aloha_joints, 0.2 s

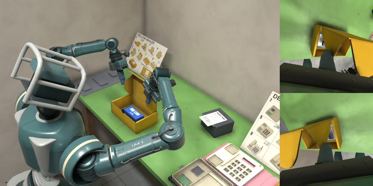R joints 105 30 -84 86 -66 82 -116, 490 -41 991, 2 41 -91, -8 -91 -41, 0. L joints 112 45 -95 84 124 -86 41, 501 172 989, -2 -42 -91, 0 -91 42, 0. Torso joints 255. Base. Camera -250 -874 1816, 52 63 -57, 77 -64 0
[1.948, 0.781, -1.664, 1.470, 2.159, -1.501, 0.723, 0.00, 1.834, 0.520, -1.469, 1.509, -1.154, 1.435, -2.017, 0.00, 0.255, 0.000, 0.000, 0.000]

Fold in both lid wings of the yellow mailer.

[1.972, 0.829, -1.684, 1.431, 2.160, -1.558, 0.782, 0.13, 1.854, 0.600, -1.475, 1.536, -1.139, 1.476, -1.929, 0.13, 0.255, 0.000, 0.000, 0.000]
